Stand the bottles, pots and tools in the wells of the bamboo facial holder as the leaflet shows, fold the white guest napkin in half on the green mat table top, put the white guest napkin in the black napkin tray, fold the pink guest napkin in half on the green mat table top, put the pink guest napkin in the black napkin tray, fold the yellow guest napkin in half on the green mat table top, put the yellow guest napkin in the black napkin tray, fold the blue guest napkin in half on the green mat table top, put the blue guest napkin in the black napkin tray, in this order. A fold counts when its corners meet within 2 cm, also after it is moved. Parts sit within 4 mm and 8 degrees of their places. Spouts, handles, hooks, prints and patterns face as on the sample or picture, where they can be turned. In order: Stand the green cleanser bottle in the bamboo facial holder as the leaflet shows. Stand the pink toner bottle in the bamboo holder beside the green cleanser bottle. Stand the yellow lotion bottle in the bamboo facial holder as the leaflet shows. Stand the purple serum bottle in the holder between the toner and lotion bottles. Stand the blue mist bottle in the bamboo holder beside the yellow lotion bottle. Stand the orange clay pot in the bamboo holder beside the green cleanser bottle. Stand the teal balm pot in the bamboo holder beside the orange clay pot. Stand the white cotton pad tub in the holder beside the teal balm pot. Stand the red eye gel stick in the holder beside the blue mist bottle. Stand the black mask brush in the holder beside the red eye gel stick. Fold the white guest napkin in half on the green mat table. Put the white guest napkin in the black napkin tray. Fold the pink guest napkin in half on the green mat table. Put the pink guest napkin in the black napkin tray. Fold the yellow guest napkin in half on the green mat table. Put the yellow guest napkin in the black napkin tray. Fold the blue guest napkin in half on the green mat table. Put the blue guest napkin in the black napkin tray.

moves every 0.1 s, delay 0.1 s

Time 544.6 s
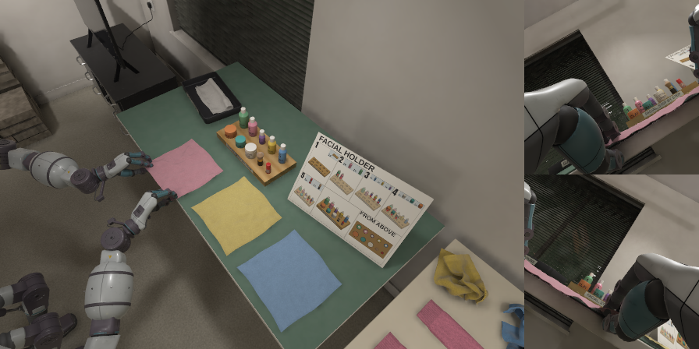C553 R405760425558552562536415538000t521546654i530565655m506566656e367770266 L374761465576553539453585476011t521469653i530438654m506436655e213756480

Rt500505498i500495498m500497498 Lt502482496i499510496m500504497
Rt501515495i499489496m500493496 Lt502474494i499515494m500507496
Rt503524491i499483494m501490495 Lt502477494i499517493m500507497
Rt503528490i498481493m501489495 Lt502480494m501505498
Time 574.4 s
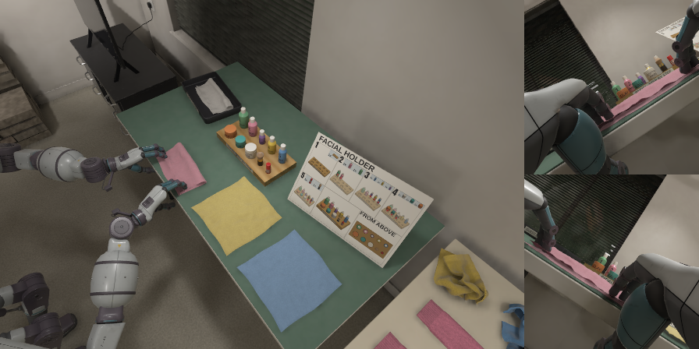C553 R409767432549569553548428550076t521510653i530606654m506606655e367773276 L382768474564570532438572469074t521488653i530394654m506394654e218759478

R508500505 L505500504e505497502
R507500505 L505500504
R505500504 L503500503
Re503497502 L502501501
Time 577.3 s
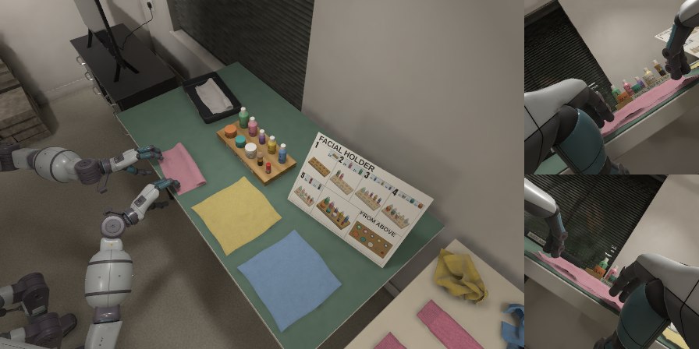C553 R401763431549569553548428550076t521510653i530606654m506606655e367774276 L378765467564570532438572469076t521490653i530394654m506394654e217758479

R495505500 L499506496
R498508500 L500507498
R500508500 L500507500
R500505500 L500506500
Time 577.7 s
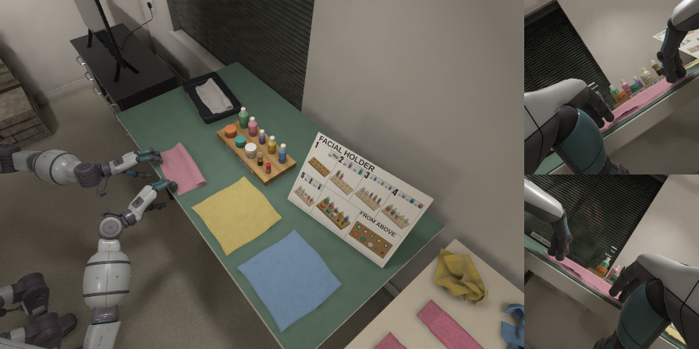C553 R399766431549569553548428550076t521510653i530606654m506606655e366775275 L378767466564570532438572469076t521490653i530394654m506394654e217760478

R500502500
R501501500 L500501501
R504500502 L503500503
R506500505 L505500505
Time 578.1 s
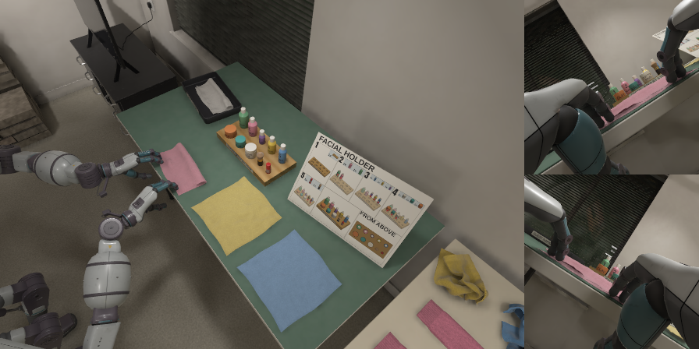C553 R399767431549569553548428550076t521510653i530606654m506606655e365775275 L378768466564570532438572469076t521490653i530394654m506394654e217760477

R508500507 L508500506
R509500507 L508500506
R509500507 L508500506
R508500506 L506500505e506497502
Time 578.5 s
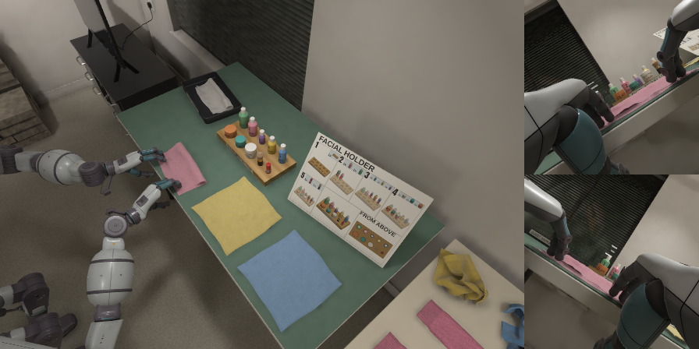C553 R403767434549569553548428550076t521510653i530606654m506606655e366775277 L381768469564570532438572469076t521490653i530394654m506394654e219760477

R505500504 L504500503
hold
hold
hold
R500502500 L500501500
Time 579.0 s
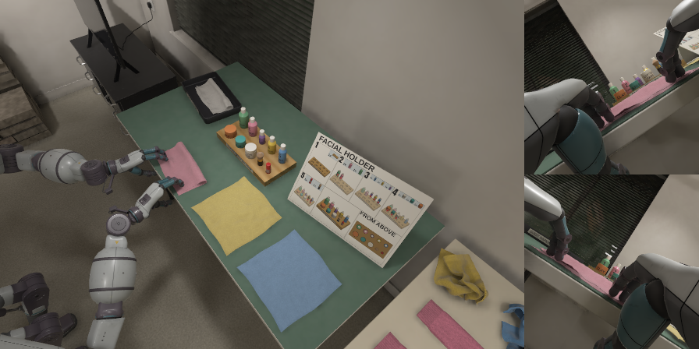C553 R405767435549569553548428550076t521510653i530606654m506606655e366775279 L382768470564570532438572469076t521490653i530394654m506394654e220760478

R500505500 L500505500
R500508500 L500508500
R500508500 L500509500
Ri500499501
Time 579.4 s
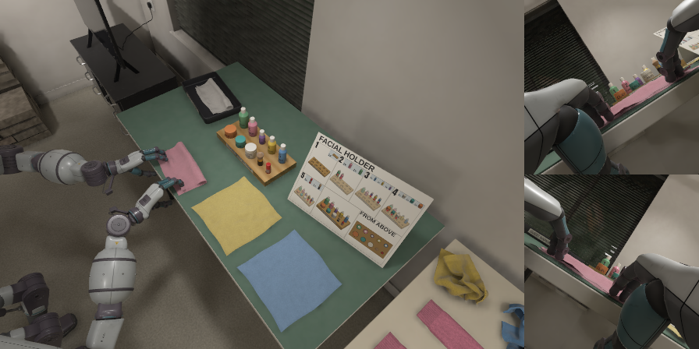C553 R404768435550569553547427550078t521510653i530608654m506609654e365776279 L382769470565569532438573469079t521490653i530391654m506392654e220761477

Ri500498501m500497500 Li500503501
R501506501i500497501 Li500504501m500503501
R501507501m500496500 L502507501m500504501
Ri500496500m500495500 Li500505500
L502508501m500505500
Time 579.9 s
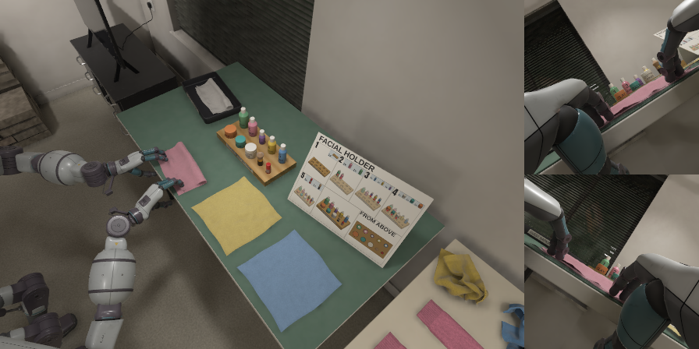C553 R404768435550568554547427549079t521510653i530608655m505609655e365776278 L382769469565568533439573470078t521490653i530392655m506392655e220761476

R502507501m501494500 Li500505501
Ri500495500 Li500506501
Rm501493500 Lm500505500
R500508500i500495500 L500508500i500506500
R498508499m500493499 L498508498i500507500m500506499
R496508497i500494500m500492499 L496508496
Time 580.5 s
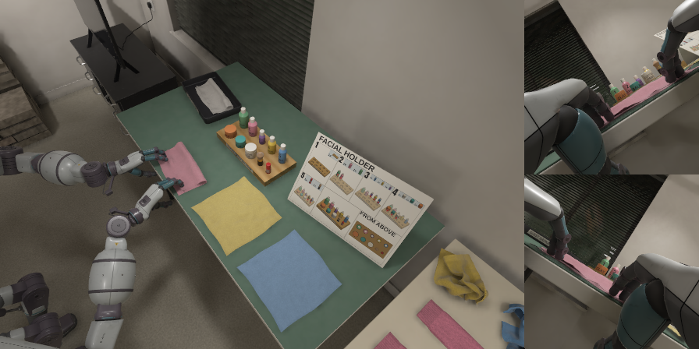C553 R404768435550568554547427549079t521510653i530608654m506609655e365777278 L382769469566568533439573470079t521490653i530391655m506391655e219762476

R495507496m500491499 L494507495i500509500m501508499
R494507496i500492500m500490499 L493507494i500510500
R494507496m500489499 L493507494i500511500m501509499
R495507497i500491500m500488499 L494507495m500510499
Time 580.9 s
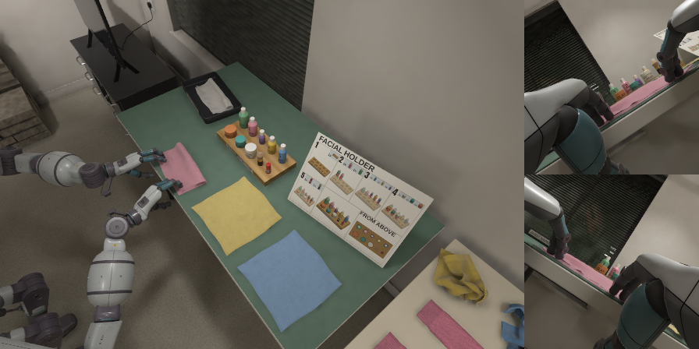C553 R403768433550568554547427549080t521510653i530609654m506610655e364777277 L380769468565568533439573469079t521490653i530390655m506390655e218762476

Rm500487499 Li500511500m500511499
R498507499i500490501 Li500512500
Ri500490500m501486498 Lm500512499
Ri500489500 Li500513500
Rm501485498 Lm500513498
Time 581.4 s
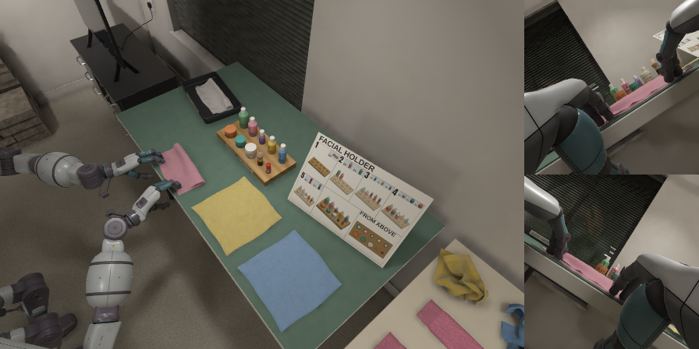C553 R402768433550568554547427549078t521510653i530607655m506608654e364777277 L379769467565568533439573470078t521490653i530393654m506392654e217762476

Li500513499
Ri499489500 Li500514499m500513498
R497508499m500485499 L498507498m500513498
R496507498 L496507497m500513499
R495507497m500485498 L494507496
R494508496 L493507495
R494508496m500485498 L493507495i500512500
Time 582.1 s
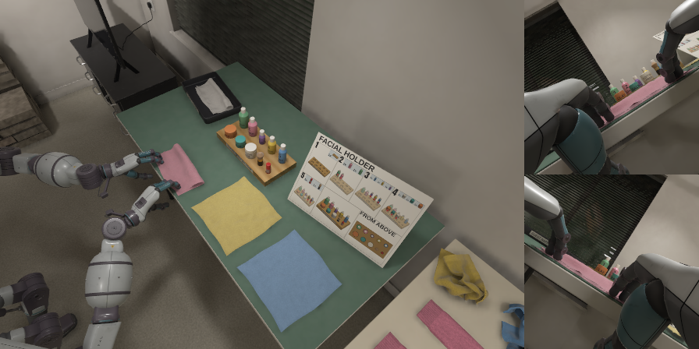C553 R401767432550568554547427549077t521510653i529606655m506607655e363777276 L378769466565568533439573470076t521490653i530394654m505393654e216762476

R494507496 L494507495m501512498
R494507496 L494507496
R494507496 L494507496
Ri501491499 L495507496
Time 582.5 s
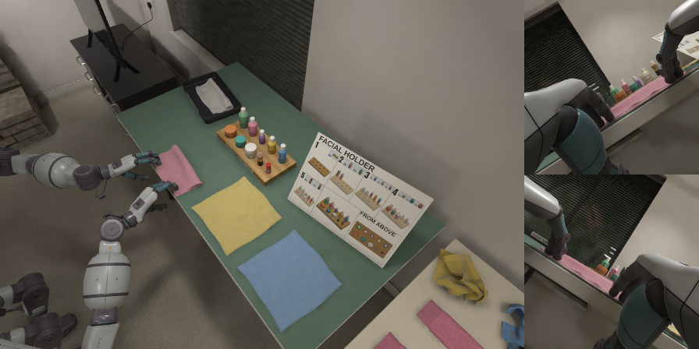C553 R399767431550568554547427549076t521510653i529605655m506606655e363778275 L376769465565568533439573470076t521490653i530395654m506394654e215762476

Li500511500
R498508499 L498507498
Ri500492500 Li500510500m500511499
Ri500493500
R497507499 L498507498
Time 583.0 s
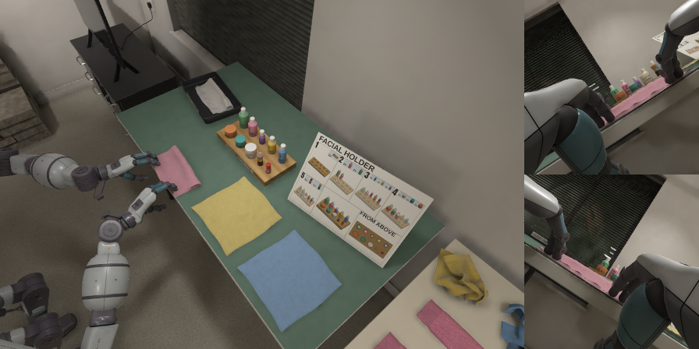C553 R399767430550568554547427549075t521510653i530605654m506606655e362778274 L375769464565568533439573470075t521490653i530395655m506394654e214762476

R495507498 L496507496
R494506497i500493500m500487497 L494507495m500510499
R493506496i500494500 L493507494i500509500
R494507496 L493507494
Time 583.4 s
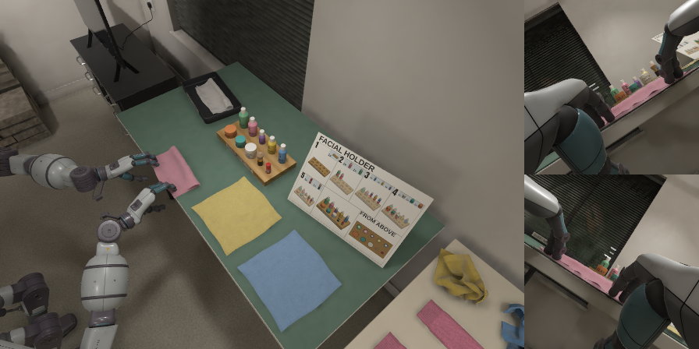C553 R397767429550568553547427550075t521510653i530604655m505605654e362778274 L373769463565568533439573469075t521490653i530395655m506394655e213763475

R494507496 L493506494
R494507496m501489498 L493507494
R494507496i499495500 L493507494
R495507497i499496500m501489499 L494507495
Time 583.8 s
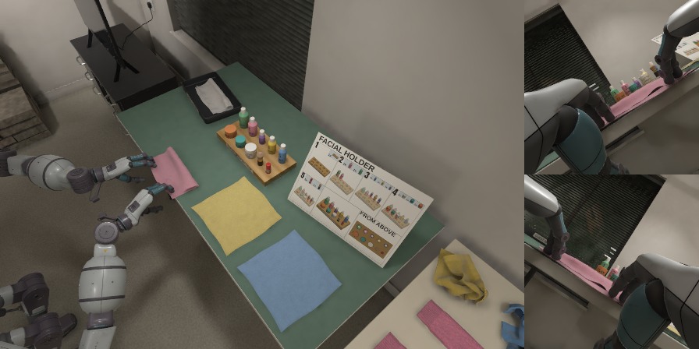C553 R395767428550568554547427550074t521510653i530603655m506605654e361779272 L371769461565568533439573469075t521490653i530395655m506394655e211763475

Li499508499
R499506500i500500501
Ri500501500m500489499 L499507499m500509498
Ri500502500 Li500506500
Ri500503500m500490499
Ri501504500 Li500505500
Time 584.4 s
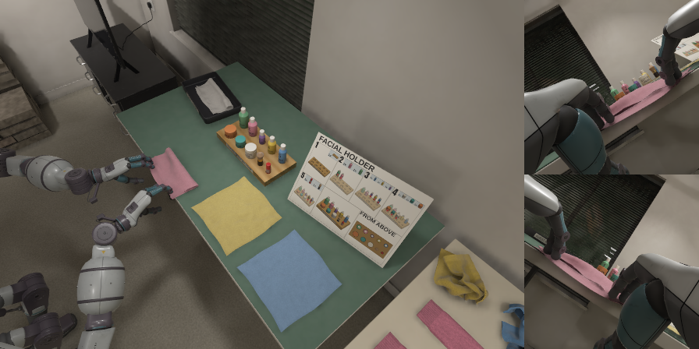C553 R395767427550568553547427550075t521510653i529604655m506606654e361779272 L370768460565568533439573470074t521490653i530397654m505395654e210763475

Li500504500m501508499
R500504501 L500505500
R500496501i500501500 L500498500i500503500m501507500
R501489501 L501491501
R505491500499500501500m501493500 L503491506i500501500m500504500
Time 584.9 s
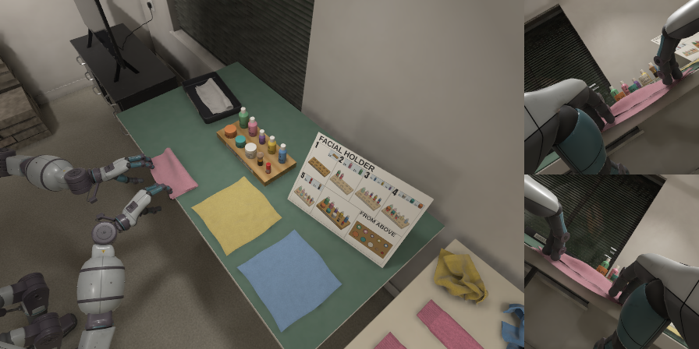C553 R394766427550569553547427550073t521510653i530606655m506599654e361779272 L370768460565569532438572469071t521490653i530399654m506399654e210763475

R509496500m500505501 L505495510499500501500i500496500m500498500
R512500500499500501500m500509501 L507500512i500495500m500494500e505493505
R512500500m499509501 L507501512499500501500m500493501
R510500500 L506501510
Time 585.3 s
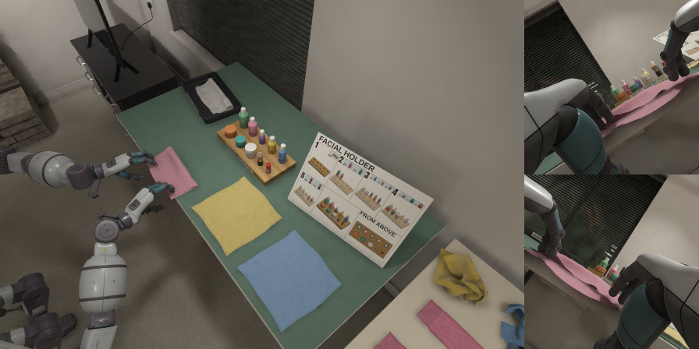C553 R399764427549570552548428551075t521510653i530606655m506604654e364776273 L373766464564570532437571468074t521490653i530395654m506396654e212760477

R506502500m500502500e504495498 L504502508500499501500
R503504500e502497498 L502505503
R501508499 L501508501
R500510500 L500509500
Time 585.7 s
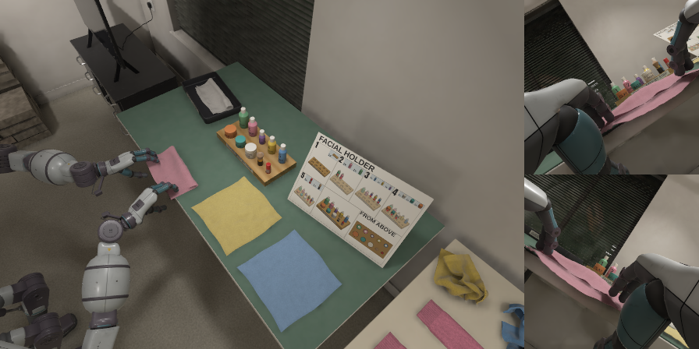C553 R401766427549570552548428551076t521510653i530606655m506606655e365775272 L374768466563571532437571468075t521490653i530394654m506394655e213760477

R500508500 L500507500
R500505500 L500506500
hold
hold
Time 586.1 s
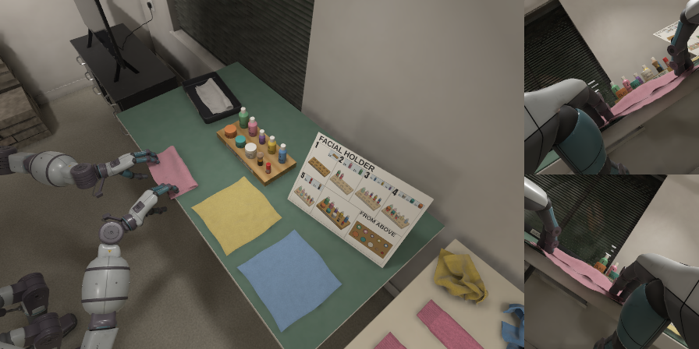C553 R400767427549569553548428550078t521510653i530608655m506608654e363776271 L373769466563570532438571468077t521490653i530392654m506392655e213761476

Lm499502499
R501503501499500501500i500498500m500498500 Lm499503499
Ri500497500m500497500 L501505501i500502501
L501506501i500503501
Lm500503500
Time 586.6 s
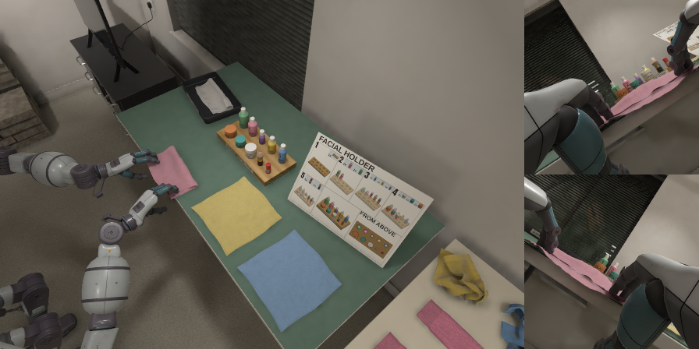C553 R400767427549569553548428551078t521510653i530607655m506608654e363776271 L373769466564570532438572468078t521490653i530392655m505392654e212761476

Rm500497500 L500506501m500504500
Ri499496499 L499506500i500504500
Rm500496500 L498507499
L497506498i500506500
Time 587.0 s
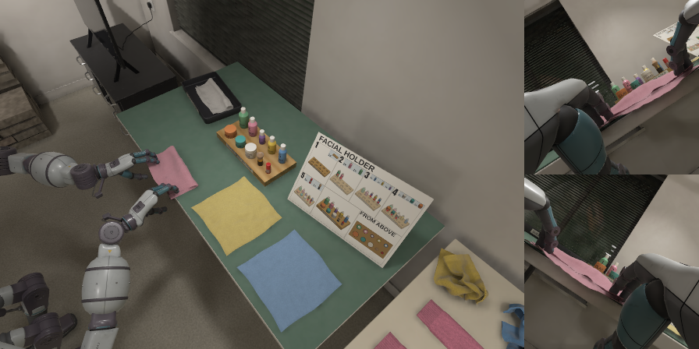C553 R400767427549569553548428551077t521510653i530607654m506607654e364776271 L373769466564570533438572468078t521490653i530391655m505392654e212762476

L496506497m501506500
Ri500497501 L496506497i500508500
L497506497i500509500m501508500
Rm500496501 Li500510500
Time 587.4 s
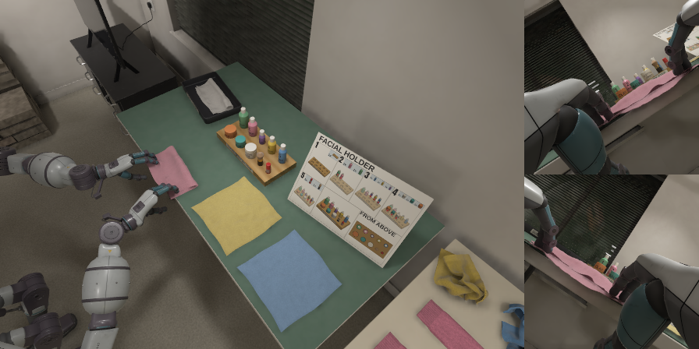C553 R400767427549569553548428551077t521510653i529606654m506607654e364776271 L372769465564570533438572468080t521490653i530390655m506390655e211762476

Lm500510500
Ri501497500 Li500511500
Rm500496500 Lm500511499
L499501499i501511500m501512499
L499494499i501511500m501512498
R500504501m499496499 L500488499i500510500
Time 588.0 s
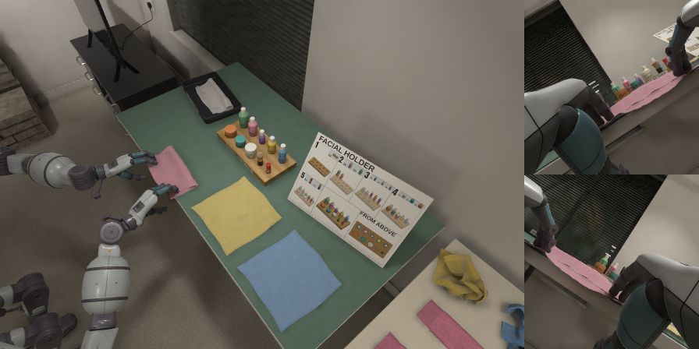C553 R400767427549569553547428550076t521510653i530606654m506607655e363776271 L371768465564570533438571468073t521490653i530397655m506396655e211761476

L500484500
L504485503498500503500i500497500m499497500
L509489506497501506500i500493500m499493501e513483512
L513493507496501507500i500492500m499493501e518481513
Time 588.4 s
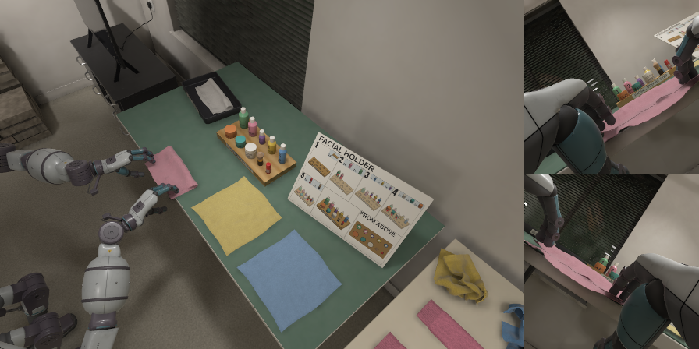C553 R400767427549569553548428550077t521510653i530606654m505607654e363776272 L373763466561573531435568467071t521490653i530399655m506399654e214757479

Rm500495500 L513495508495501508500m500495501
L512496507495500508500
Ri500498501m501495500 L510495507496500507500
L506498504
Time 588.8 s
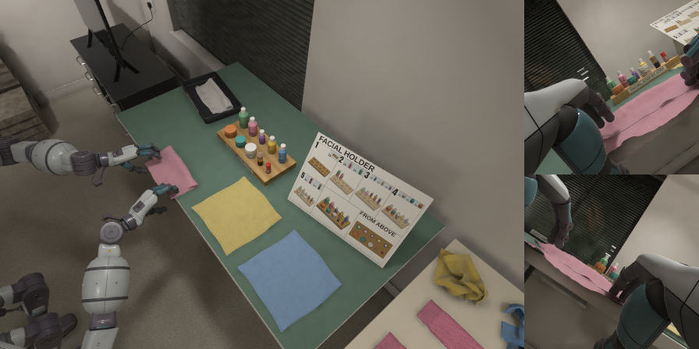C553 R400767427549569553548428550076t521510653i530606655m505607654e363776272 L377761468552581526428559463076t521490653i530394655m506394655e221751483

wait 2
Ri500498500
hold
L501501501
hold
Ri500498499 L501502501
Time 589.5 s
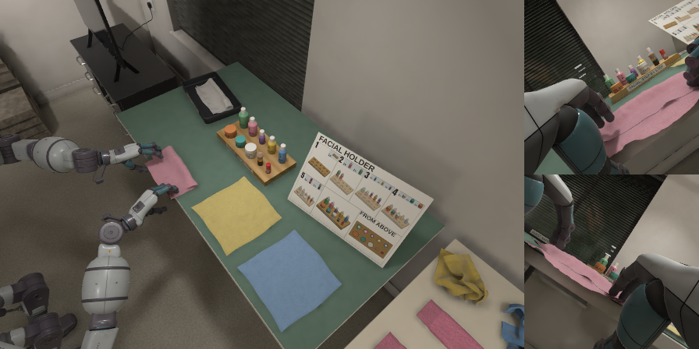C553 R400767427549569553548428550076t521510653i530606655m506606655e363776271 L378761469552582525427558463076t521490653i530394655m506394655e222750483

hold
hold
hold
L498505502
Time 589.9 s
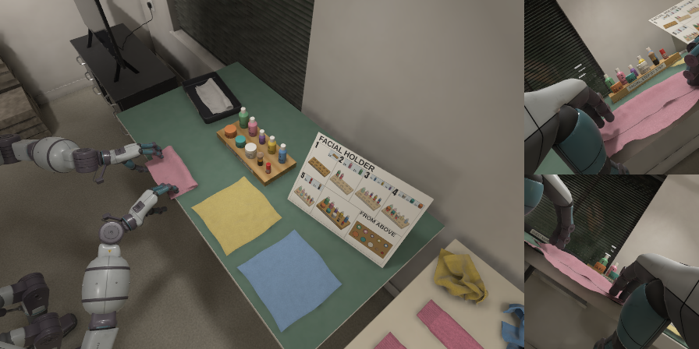C553 R400767427549569553548428550076t521510653i530606654m506606654e363776272 L378761469552582525427558463076t521490653i530394655m506394655e222750483

L496510503500500501500
L496512504
Ri500498501 L498511503
L499508502
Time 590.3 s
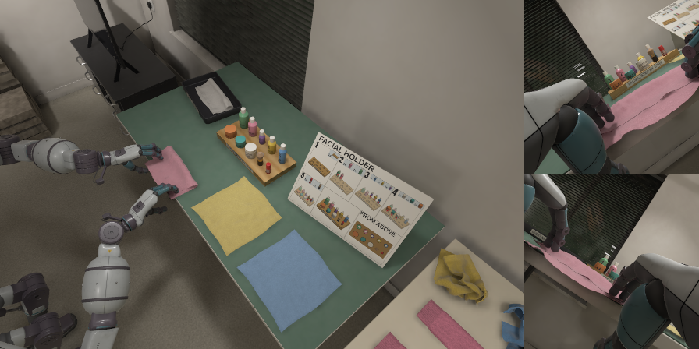C553 R400767427549569553548428550076t521510653i530606654m506606654e364776272 L376764470551582525427557463076t521490653i530394655m506394655e220751483

L500506501
hold
Rm500495499 L500503500
L500502500
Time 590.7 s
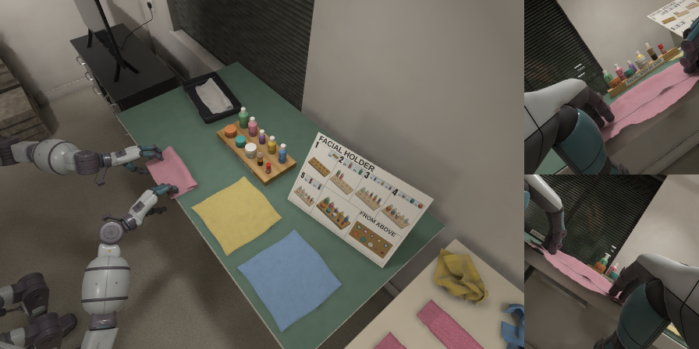C553 R400767427549569553548428550076t521510653i530606655m506606655e363776271 L376766470551582526427557463076t521490653i530394655m506394655e219752482

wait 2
R501504500 L500502499
R501503498 L498502497
R502503497m499496500 L496502494m500502499
R502503496i500498500 L496502492
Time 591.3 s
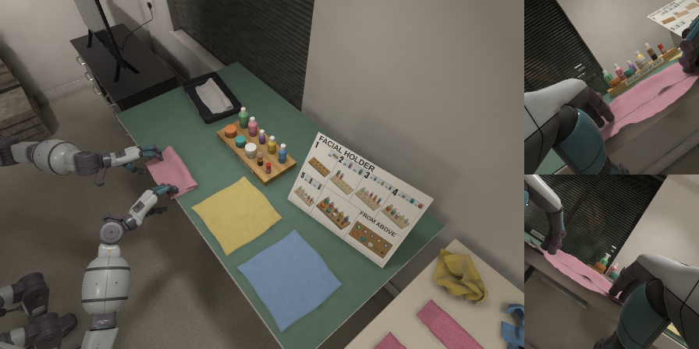C553 R400767427549569553547428551076t521510653i530606655m506606654e364776271 L376766469551582526427557463077t521490653i530393655m506392655e219753482

R502502495 L496502492
R503503495m500496500 L496501492i500502500m500503500
R503503495i500498499 L495501492
R502503495m500497500 L495501492m500503500
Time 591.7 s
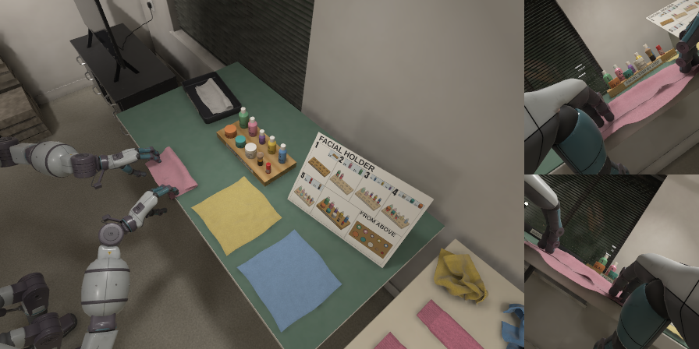C553 R401767425549570553547428551076t521510653i530606655m506605654e364775269 L374766466551582526427557463077t521490653i530393655m506393654e218754481

R502503496 L496502493m500503500
Rm500498500 Li500502500
R501503499 L500502498
Ri500499501 Lm500504500
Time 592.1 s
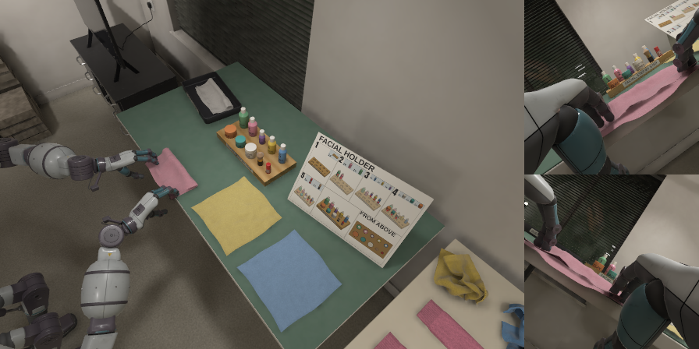C553 R401767424549570553547428551076t521510653i530606654m506605654e364775268 L372766464551582526427558463077t521490653i530393654m506393654e217754481

hold
L500502499m501504500
R500503498i499499500 L497502497i499502500
R500503496m500498500 L495502496
R500503496 L495502495m500505500
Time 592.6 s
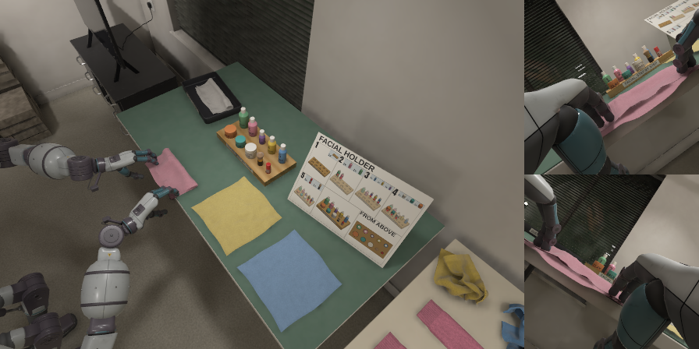C553 R401767423549570553548428551077t521510653i530607655m506606655e363775267 L371766463551582526427558463077t521490653i529393654m506393654e216754481

R499502497m500498500 L496502496
R499502498
Ri500497500 L499502499i501502501
hold
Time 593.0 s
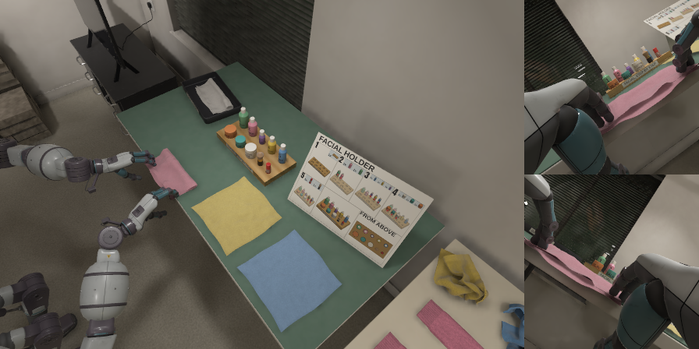C553 R401767422549570552548428551077t521510653i529607655m506607655e363775266 L370766462552582526427558463077t521490653i529394654m506393655e215755481

Lm500505500
Li501503500m500505500
Lm500505500
R500499500t500503500i500496500m500496500 L500499500t500497500i500501500m500502500
R501492500t500506500i500493500m500493500 L500491500t500493500i500504500m500501500
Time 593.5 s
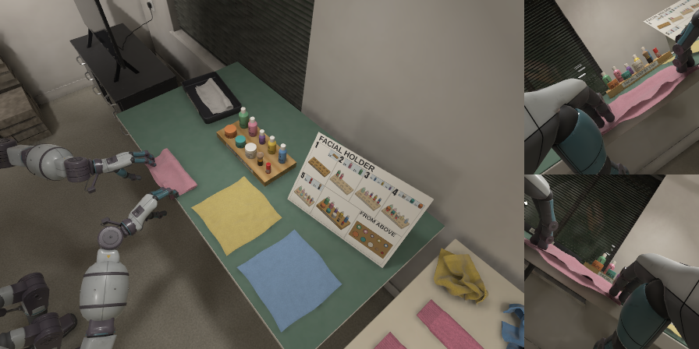C553 R401767422549570552548428551076t521510653i529606655m506606655e363775266 L370766462552582526427558463075t521490653i530394655m506394655e215755481

R501488501500500500500t500510500i500490500m500490500 L501488501500500499500t500490500i500507500m500499500
R501490502501500498500t500511500i500489500m500489500 L503490502502500496500t500489500i500509500m500499500
R501496505503500497500t500510500i500489500m500489500 L504498503504500493500t500490500i500510500
R503498507505500496500t500510500i500489500m500489500 L505501505506500490500t500491500i500511500
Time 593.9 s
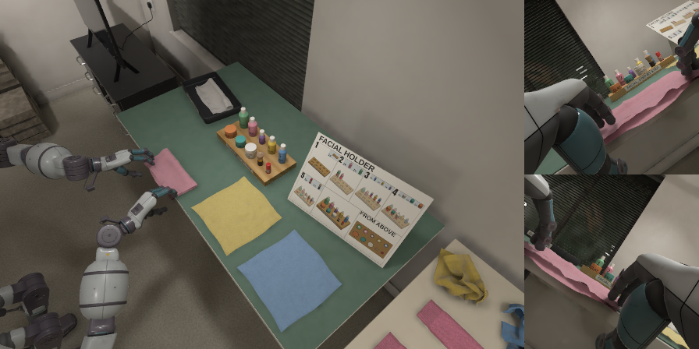C553 R401763423550569553547427550055t522520653i529595655m506595655e364774267 L370763463554580527429560464061t521480653i530402655m506394655e216754481

R504499509506500495500t500509500i500495500m500495500 L506503506506500487500t500491500e491517488
R504498509507500494500t500502500i500495500m500495500 L506502506507500486500t500499500i500506500e491520486
R504498509506500494500t500503500 L506502506507500487500t500498500i500505500
R504499508506500495500e489511507 L506502505507500488500t500498500
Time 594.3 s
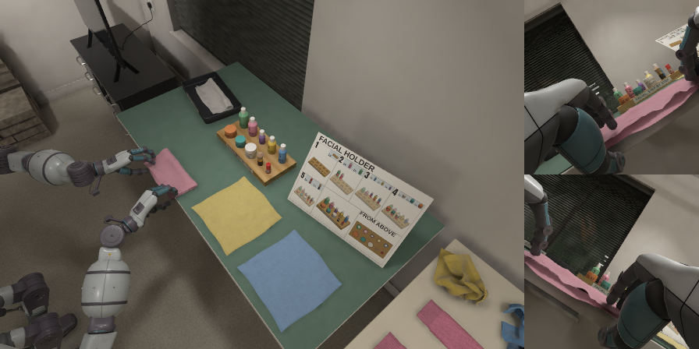C553 R403762427555559559541420543038t522528653i529586655m506586655e359780270 L374763465568565534442576471049t521472653i530413655m506394655e212763475

R504499506505501495500t500509498i500494499m500497499e491509506 L505502505506500489500
R502500505504500496500t500502500i501500500m500500499e492508505 L504502503504500492500t500500499i500502500m500501500
R501500503m500501500 L502502503503500495500t501494498i500506498m500504499
R500500502501500499500 Lt500499500i500499500m500503500
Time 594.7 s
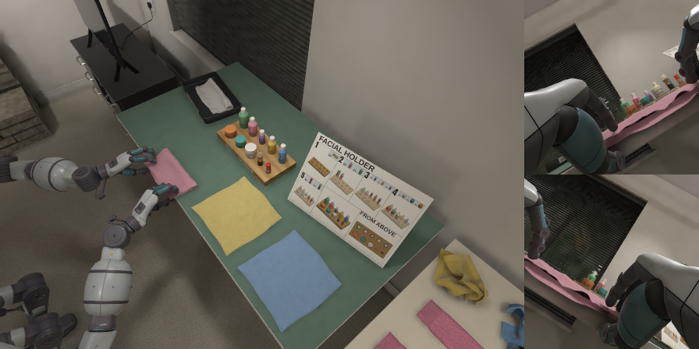C553 R405762429558553562536415539032t522532653i530584654m506585654e357783272 L376763467575555537451584476043t522470652i530417655m506395655e211769470

R500500500i500501500 Li500498500m500505500
L501500500500500499500m500507500
Lm500510500
L500501500m500511500
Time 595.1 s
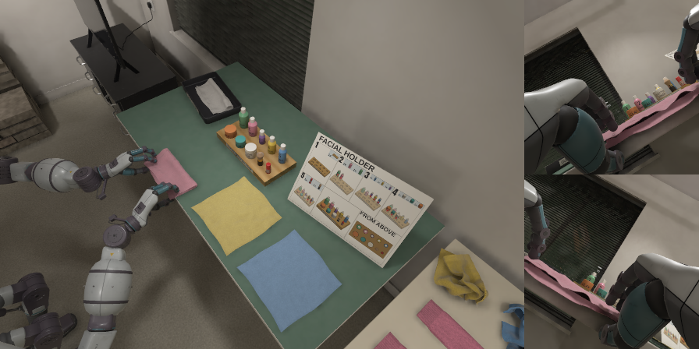C553 R405761429558553562536415539034t522531653i530585654m506585655e356783272 L376763467576554537452584476040t522469653i530415655m506403654e211770469

Lm500511500
Rt500501500m500499500 Lt500494499i500506499m500500499
Rt500505500i500497500m500496500 Lt501487497i500510498m500500499
R499501499501500500500t500506500i500496500m500495500 L498500499500499500500t500499500i500503500m500503500
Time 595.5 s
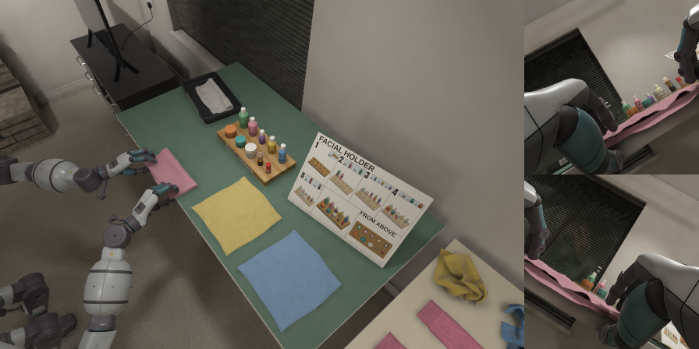C553 R405762429558553562536415539032t522532653i530585654m506584655e356783272 L376763467576554537452584476031t522466653i530420654m506409654e210770469

R498500499i500496500m500495500 L498500499t500503501i500503501m500504501
R498500499t500505500i500496500m500495500 L498500499i500501501m500504501
R499499499t500504500i500496500m500495500 L499500499i500504500m500505500
R499500499t500504500i500496500m500495500 L499500499i500506500m500505500
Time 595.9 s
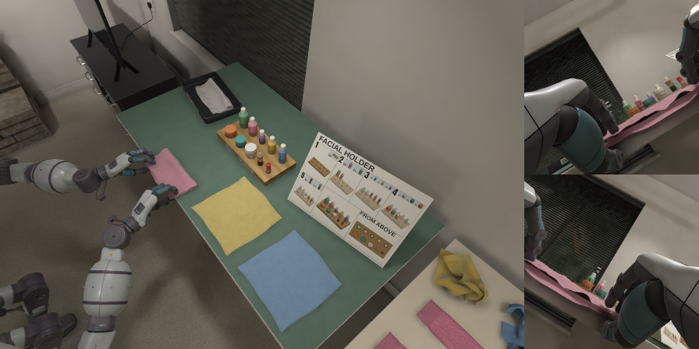C553 R404762429558552562536415538020t522539653i530579654m506578655e355784272 L375763467575553538452585476029t521468653i530423655m506414655e210771469

R498499499t500505500i500495500m500495500 L499499499m500505500
Rt500505500i500495500m500495500 L498499499i500505500m500505500
R499498499t500505500i500495500m500495500 L498498499i500506500m500505500
R499498499t499505500i500495500m500495500 Li500506500m500505500
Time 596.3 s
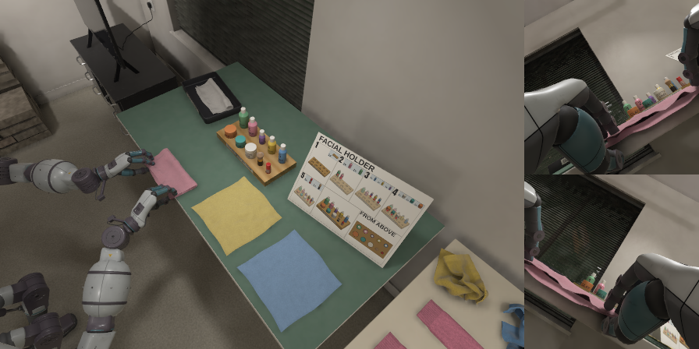C553 R404761428558552562536415538010t522543653i530574655m506572655e355784272 L374763466575553538452585476024t521469654i530428655m506420655e210771469

R498498500t499505500i500495500m500495500 L500498498i500506500m500505500
R498498500t500505500i500495500m500494500 L500498498i500507499m500505500
R498498501t500505500i500495500m500494500 L500499498i500508499m500505500
Rt500506500i500494500m500493499 L500500499m500505500
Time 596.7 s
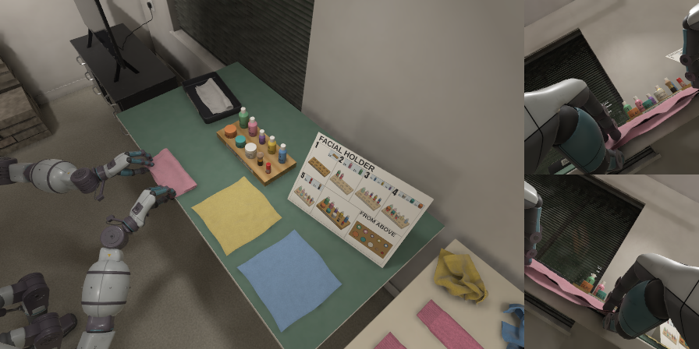C553 R403760428558552562536415538000t521548654i530569655m506567656e355784272 L374762466575553538452585476018t521469654i530434655m506426655e210771469

Rt500508499i500493499 Lm500506500
Rt500504498i500492498m500497498 L500501500m500506500
R500501500t501515495i499491496m500493496 Lm500506500
Rt502524491i499486494m501490495 Lm500506499
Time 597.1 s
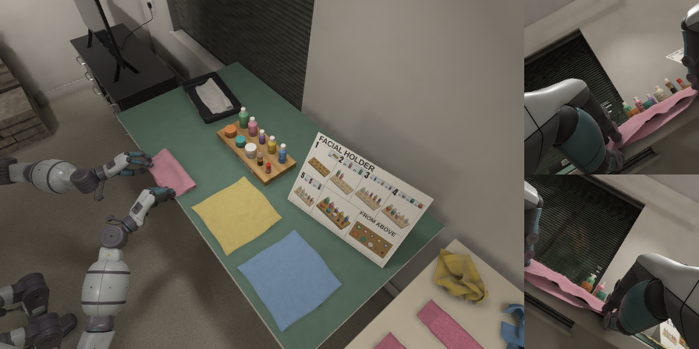C553 R403760428558552562536415538000t521547655i531566656m506566656e355784272 L374761465576553538453585476014t521469654i530437655m506433655e210771469

Rt503531489i498483493m501488495 Lm500507499
Rm501488494 Lt501486497i499508497m500504497
R500501500 Lt501477495i499514495m500506497
Lt502473492i498517493m501508495
